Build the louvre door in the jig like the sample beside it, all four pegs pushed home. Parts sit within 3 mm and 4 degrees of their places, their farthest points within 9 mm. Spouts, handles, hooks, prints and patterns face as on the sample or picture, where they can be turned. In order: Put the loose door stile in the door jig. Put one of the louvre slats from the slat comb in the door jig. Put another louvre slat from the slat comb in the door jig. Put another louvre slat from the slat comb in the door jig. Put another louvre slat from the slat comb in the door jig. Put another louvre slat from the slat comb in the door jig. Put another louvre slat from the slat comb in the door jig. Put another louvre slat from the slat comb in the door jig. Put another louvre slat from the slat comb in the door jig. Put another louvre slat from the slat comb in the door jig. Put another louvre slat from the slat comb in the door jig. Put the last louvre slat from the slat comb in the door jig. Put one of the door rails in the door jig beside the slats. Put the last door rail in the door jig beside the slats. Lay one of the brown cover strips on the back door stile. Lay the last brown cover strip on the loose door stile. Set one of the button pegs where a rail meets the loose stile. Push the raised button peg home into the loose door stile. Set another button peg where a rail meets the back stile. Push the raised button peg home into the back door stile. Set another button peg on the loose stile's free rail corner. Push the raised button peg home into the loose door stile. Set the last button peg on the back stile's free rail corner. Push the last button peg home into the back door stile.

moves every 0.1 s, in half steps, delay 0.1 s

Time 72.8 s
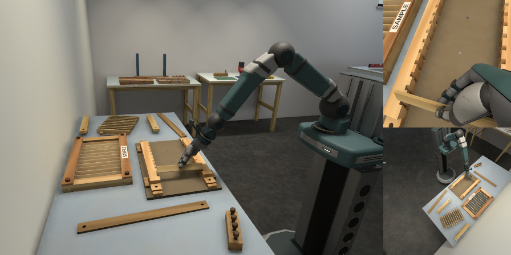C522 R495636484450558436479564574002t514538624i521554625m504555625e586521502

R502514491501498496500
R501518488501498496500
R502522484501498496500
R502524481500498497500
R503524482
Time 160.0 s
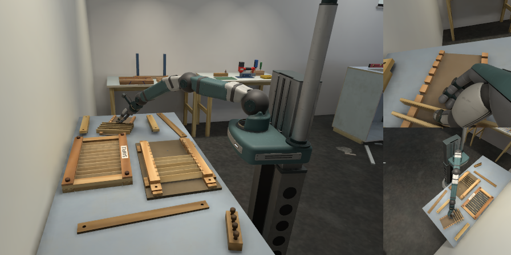C522 R395640621429567478500531595014t516533624i521560626m504561626e500563558

R502520501
R500526503
R499520502
R500514500
hold
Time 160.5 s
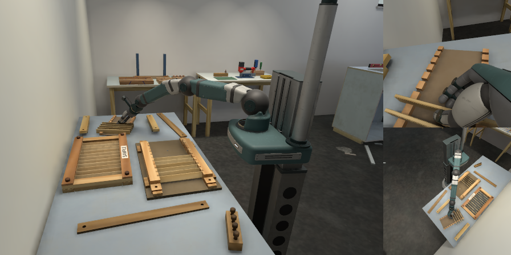C522 R395645622430568478500531595013t516533624i521560626m504560625e500568558

Rm500501500
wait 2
Ri500498500m500501501
Rt500504501i500494500m500497501
Ri500494500m500496501
Rt500505500i500493499m500496500
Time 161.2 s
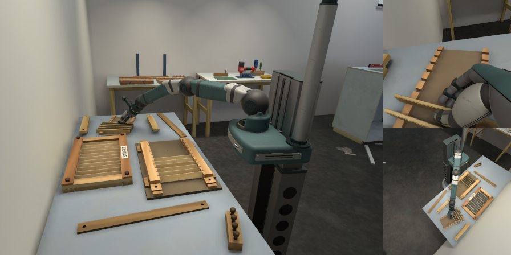C522 R395645622430568478500531595009t516534625i521557626m504558625e500568558

Rt500507499i500494499m500495500
Rt500503499i500498500m500499500
Rt500507498i500497499m500499499
Rt500511496i500494497m500498498
Rt501512496i499493497m500497498
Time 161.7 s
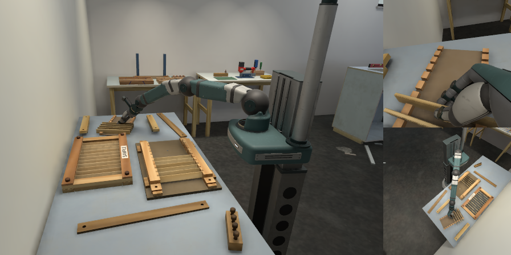C522 R395645621430568478500531595002t515537625i521553626m504556625e500568558

R500494500
R500482503
R500460503500500500500t501509497
R500440503t501507498i500494498m500498499
R508430493t501508498
R520434480498500499500t501509497i500493497m500497499
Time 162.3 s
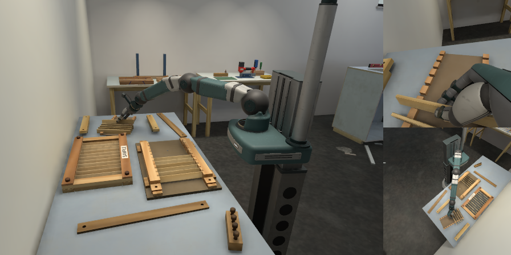C522 R395637622430568478500531595002t516537624i521554626m504555625e501559558

R539450459496502499500t501510497i500492497
R559474439494502501500t500507498i500494498m500498499
R573492427493502500500
R578500421493502500500t501508498m500497499
R578500421493502500500t501509497i499493497
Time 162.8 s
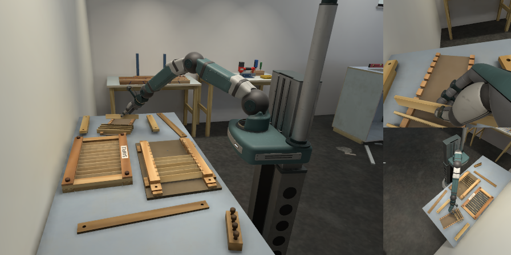C522 R410628607430567477502535594003t515537625i522554626m504556625e507532551

R576500420493502500500t501511497i499492497
R576500420493502500500t501511496
R576502420491502498500
R576502422
R575502421494500498500
